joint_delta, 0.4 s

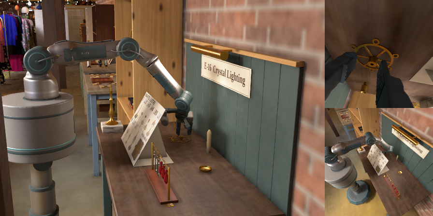R joints 18 78 62 -134 -48 61, 731 -86 57, 20 50 -84, -92 39 1, 42. Torso joints 414. Base. Camera -264 -1781 681, 45 86 -24, 89 -46 0

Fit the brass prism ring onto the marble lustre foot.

R495500502503504501500 B500500500
